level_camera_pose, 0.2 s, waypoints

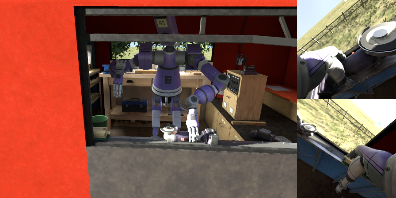R -195 340 1300, 0 100 0, -5 0 -100, 96, tips 15 -12 123, 21 106 124, 4 106 125, -13 107 122. L 260 542 1059, 0 100 0, 4 -1 100, 75, tips 15 -2 124, 21 -92 125, 4 -92 125, -12 -93 122. Base. Camera 1293, 0 28 96, 100 -1 0
R451585575500600500495500400096t500500500i500500500m500500500r500500500 L565636515500600500504499600075t500500500i500500500m500500500r500500500 B500500500

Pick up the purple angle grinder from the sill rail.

L565640515500600500505500600076m500501500r500499500
